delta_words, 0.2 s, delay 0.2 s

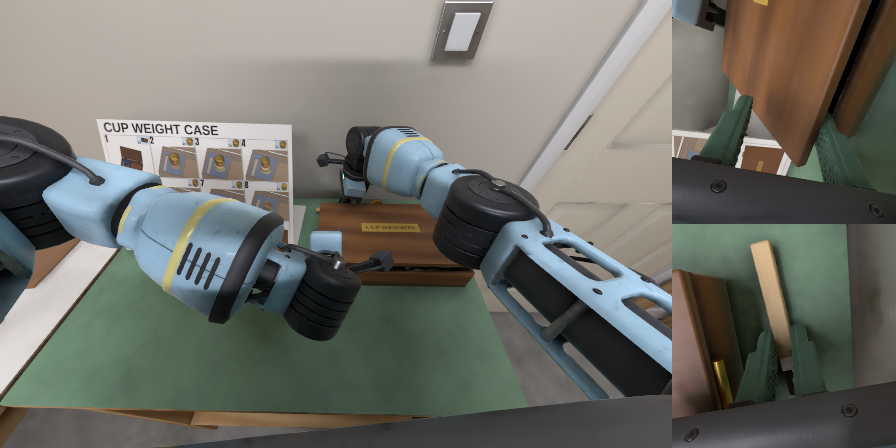R 17 467 506, -24 97 4, -7 -5 100, 13. L -14 384 287, 1 64 77, 0 77 -64, 51. Base. Camera 484, 0 73 69, 100 0 0

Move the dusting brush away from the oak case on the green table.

R up 30 near 3 close 13 L right 0 tipaway 0 close 1 B500500500
